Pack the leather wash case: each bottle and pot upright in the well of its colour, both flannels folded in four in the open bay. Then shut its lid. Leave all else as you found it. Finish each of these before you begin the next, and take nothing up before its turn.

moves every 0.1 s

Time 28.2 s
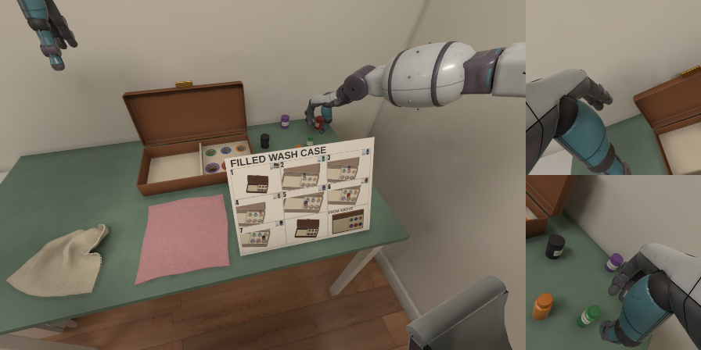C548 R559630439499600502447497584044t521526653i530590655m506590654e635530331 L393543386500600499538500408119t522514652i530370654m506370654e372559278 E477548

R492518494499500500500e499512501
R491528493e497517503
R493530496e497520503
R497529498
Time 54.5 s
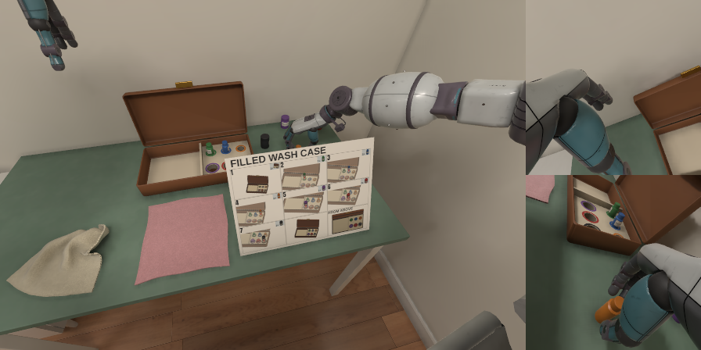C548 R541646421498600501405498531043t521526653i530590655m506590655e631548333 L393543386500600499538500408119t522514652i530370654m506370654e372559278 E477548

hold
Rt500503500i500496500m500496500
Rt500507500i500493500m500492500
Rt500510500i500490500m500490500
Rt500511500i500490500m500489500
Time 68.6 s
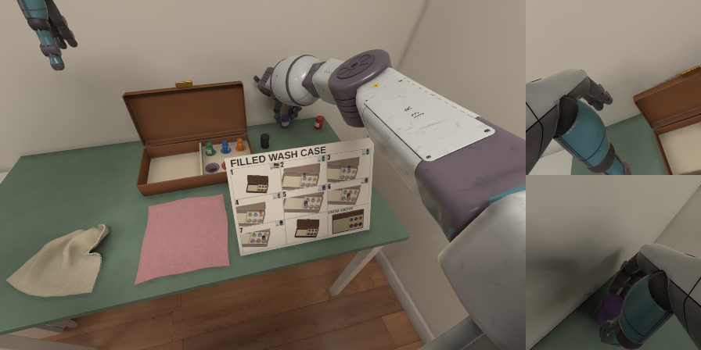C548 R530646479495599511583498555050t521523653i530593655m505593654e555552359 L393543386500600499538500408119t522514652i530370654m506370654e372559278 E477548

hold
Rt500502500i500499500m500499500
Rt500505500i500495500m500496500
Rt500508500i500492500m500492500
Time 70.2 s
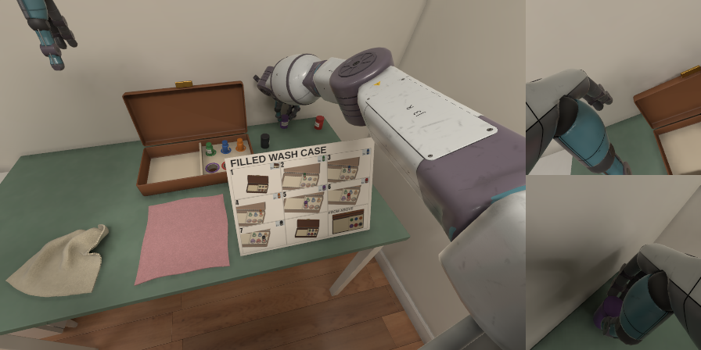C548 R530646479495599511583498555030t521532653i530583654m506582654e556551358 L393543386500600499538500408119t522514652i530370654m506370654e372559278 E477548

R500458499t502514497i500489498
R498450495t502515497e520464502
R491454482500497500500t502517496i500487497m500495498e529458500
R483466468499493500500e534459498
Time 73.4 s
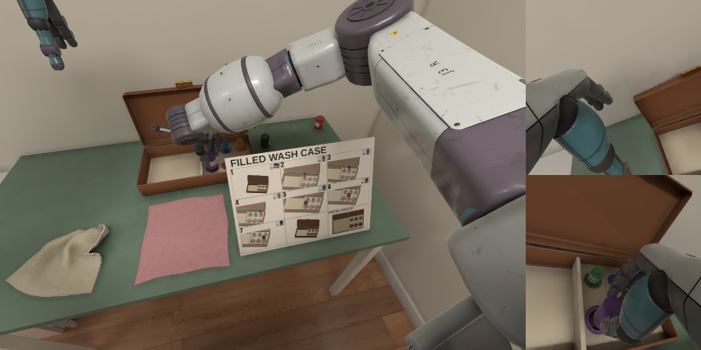C548 R454636401494600505530497596029t521532653i530583655m505581654e553530359 L393543386500600499538500408119t522514652i530370654m506370654e372559278 E477548

R498505502
R498505502
R498505502
R498505501
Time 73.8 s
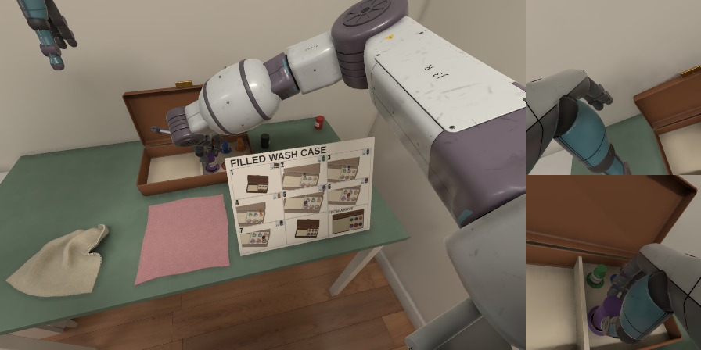C548 R454638402494600505530497595029t521532653i530583655m505581654e552531359 L393543386500600499538500408119t522514652i530370654m506370654e372559278 E477548

R499505501
R500506500
R500505500
R500505500
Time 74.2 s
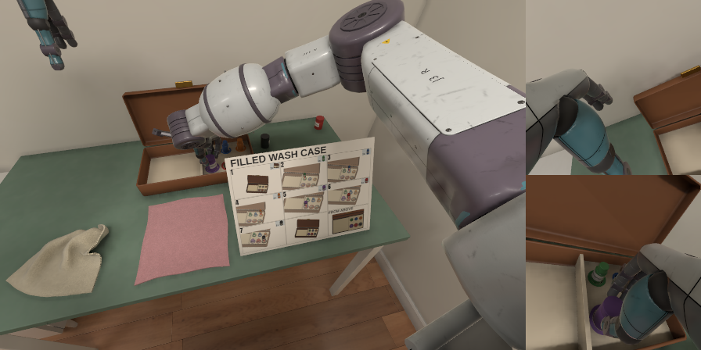C548 R453640402494600505529497596029t521532653i530583655m505581654e551533359 L393543386500600499538500408119t522514652i530370654m506370654e372559278 E477548

R500505500t501518496
R500506500
R500506500e497501500
R500506500
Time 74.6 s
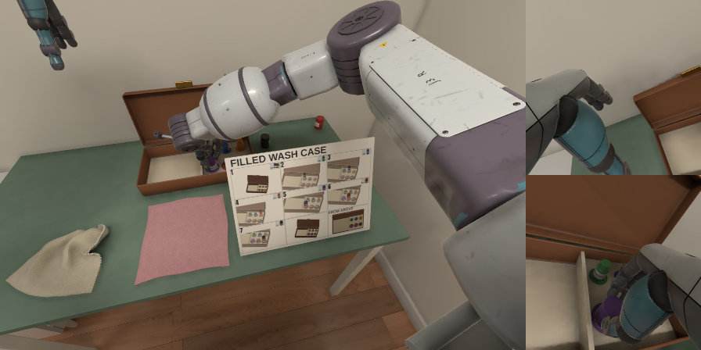C548 R453642402494600505529497596029t520532653i530583655m505581654e550534359 L393543386500600499538500408119t522514652i530370654m506370654e372559278 E477548

R500506500
R501506500
R500506500
R500505500
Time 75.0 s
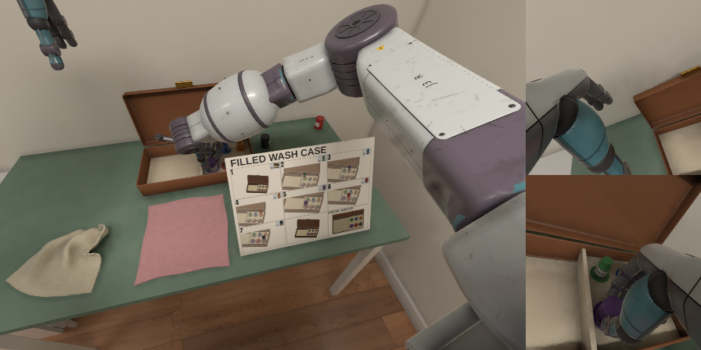C548 R453645402494600505530497595029t520532653i530583655m505581654e550535359 L393542386500600499538500408119t522514652i530370654m506370654e372559278 E477548

R500505500
R500500500
hold
hold
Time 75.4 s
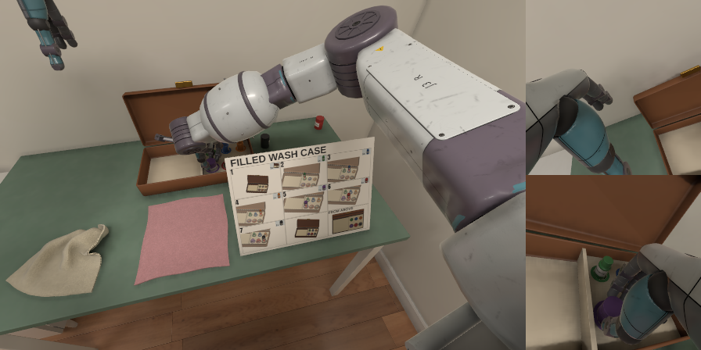C548 R453645402494600505530497595029t520532653i530583655m505581654e550536359 L393543386500600499538500408119t522514652i530370654m506370654e372559278 E477548

hold
Rt503519496
hold
Rt502513497i500491498m500497499
Rt500503500i500498500m500499500
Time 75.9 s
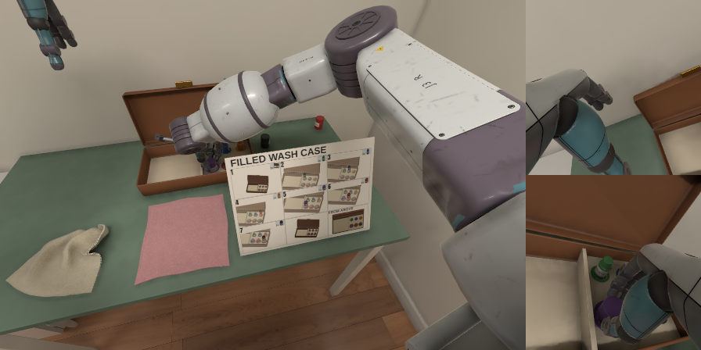C548 R453644402494600505530497596030t520532653i530583655m505581654e550536359 L393542386500600499538500408119t522514652i530370654m506370654e372559278 E477548

Rt500499500i500501500m500501500
hold
Rt500500499i500501500m500501500
Rt500499500i500501500m500501500
Rt500497500i500504500m500504500
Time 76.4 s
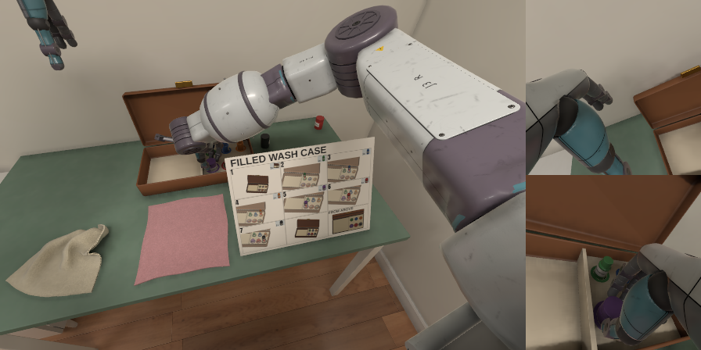C548 R453645402494600505530497596034t519530653i530585655m505583654e550536359 L393542386500600499538500408119t522514652i530370654m506370654e372559278 E477548

Rt501493500i500507500m500510500
Rt501493500i500507500m501509500
Rt501496500
Rt501499500
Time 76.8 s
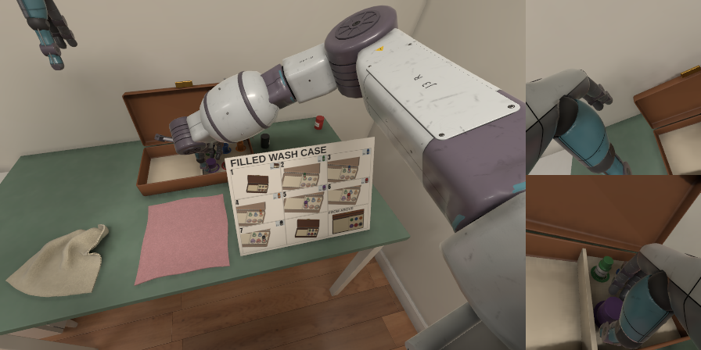C548 R453645402494600505530497596049t520523653i530592655m506593654e550536359 L393542386500600499538500408119t522514652i530370654m506370654e372559278 E477548

hold
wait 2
R500489500t500498500i500502500m500502500
R501477500t500497500i500503500m500503500
R501461501e509477500
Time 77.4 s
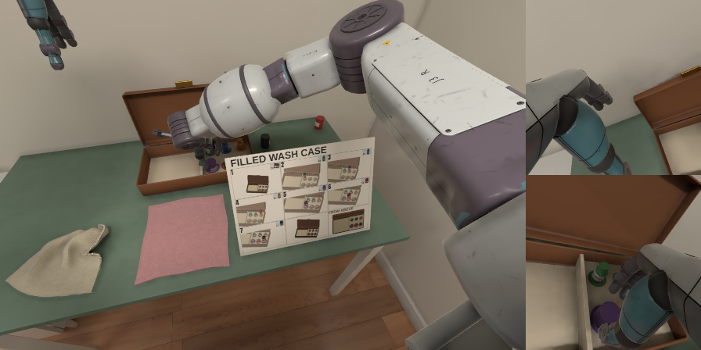C548 R454639402494600505530497595054t521521653i530595655m506595654e551533359 L393542386500600499538500408119t522514652i530370654m506370654e372559278 E477548

R505456502e512472499
R517458510e523472498
R531469519499500499500e532480498
R542485525e538489498
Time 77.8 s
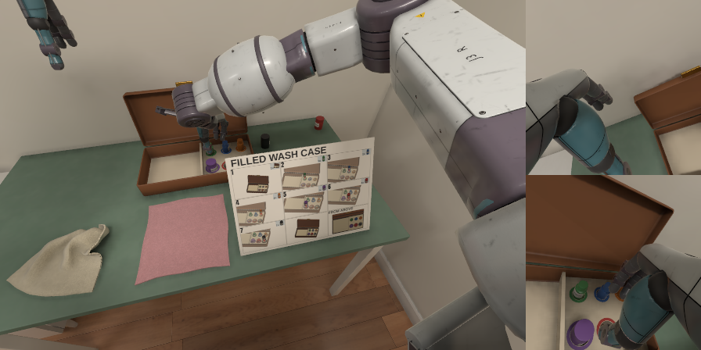C548 R460625406494600505529497596055t521520653i530596655m506596654e560524359 L393542386500600500538500408119t522514652i530370654m506370654e372559279 E477548

R547495528499500499500e538497498
R549499530e541497496
R548499530e538498495
R548500529500500499500e535501495
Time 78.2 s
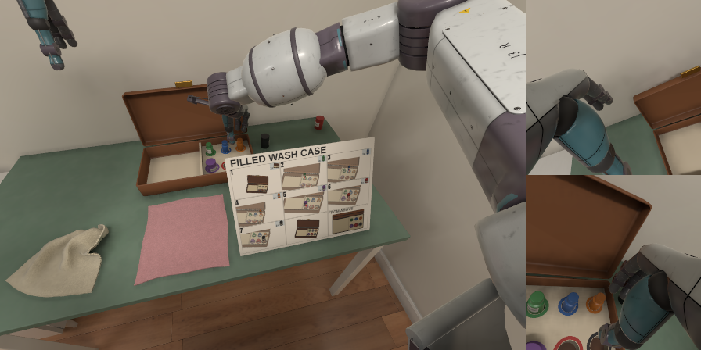C548 R481623419495600504529497596055t521520653i530596655m506596654e575522357 L393543386500600499538500408119t522514652i530370654m506370654e372559278 E477548

R548500529e534501494
R548501529499500499500e533501493
R548499529e532499492
R548500529500501499500e529501492
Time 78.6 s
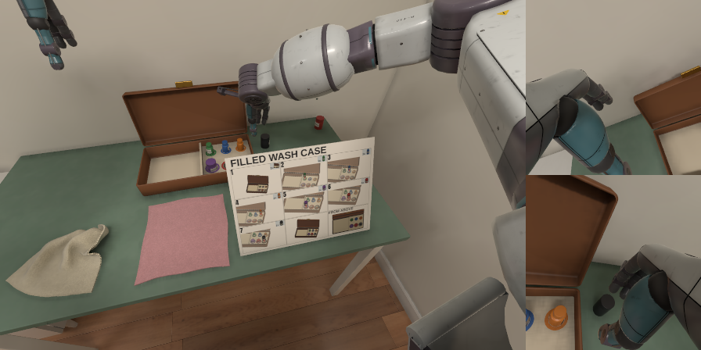C548 R501623430496600503529498596055t521520653i530596655m506596654e589522354 L393542386500600500538500408119t522514652i530370654m506370654e372559278 E477548

R549500528e528503492
R548499529e526503492
R548499529500500499500
R547501529e526515492
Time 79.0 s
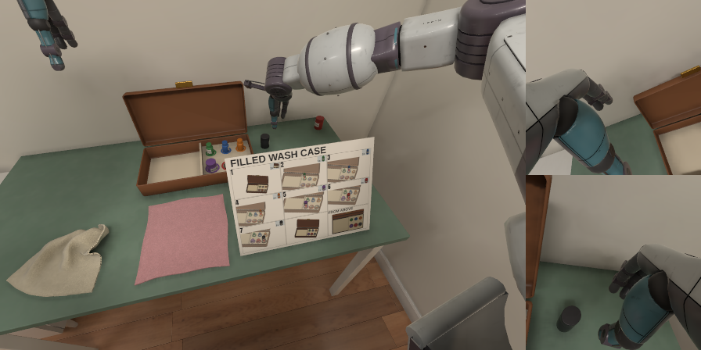C548 R521623442498600503530498595055t521520653i530596655m506596654e599524351 L393543386500600500538500408119t522514652i530370654m506370654e372559278 E477548

R548500529
R549501529
R549499529500500499500
R548500528e512503495
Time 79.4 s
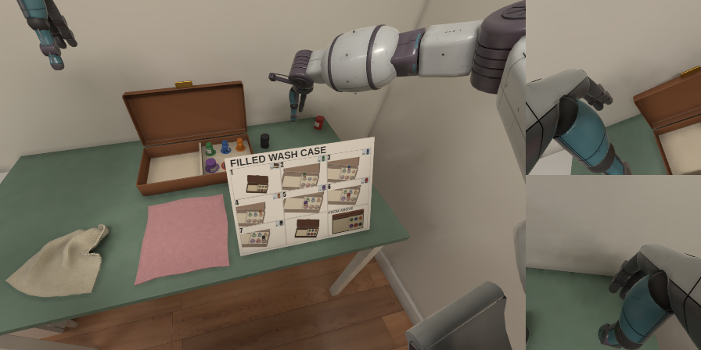C548 R540623454499600502530498595055t521520653i530596655m506596654e608529348 L393542386500600500538500408119t522514652i530370654m506370654e372559278 E477548

R548500529e511503495
R547500529e509503496
R548501529e506505498
R549500529501501499500
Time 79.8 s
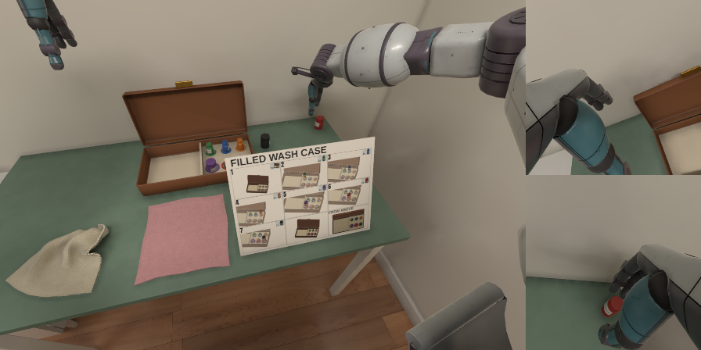C548 R560623465499600502530498595055t521520653i530596655m506596654e612530346 L393542386500600500538500408119t522514652i530370654m506370654e372559278 E477548

R548501529
R542510526500500499500
R535519521e492514505
R520525513
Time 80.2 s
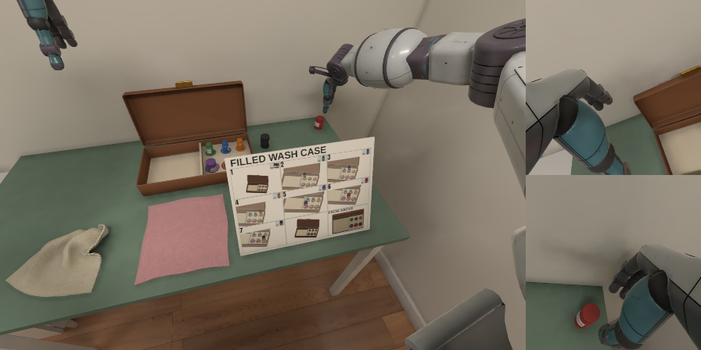C548 R575627474500600501530499595055t521520653i530596655m506596654e610535347 L393542386500600500538500408119t522514652i530370654m506370654e372559278 E477548

R508524505
R499516500
hold
hold
